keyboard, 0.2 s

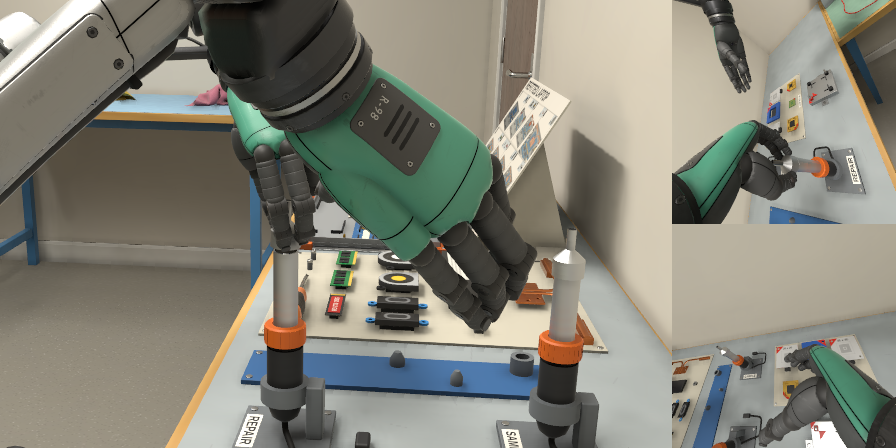R 51 131 476, 2 66 75, 89 33 -32, 96, tips 15 -12 123, 21 106 124, 4 106 125, -13 107 122, -28 104 102. L -42 195 704, 21 97 8, -36 -1 93, 21, tips 16 -29 124, 23 -66 125, 6 -64 125, -11 -43 56, -22 -42 51. Camera 402, 0 26 97, 100 -2 0

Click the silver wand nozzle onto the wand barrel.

L> f1 l1 x16
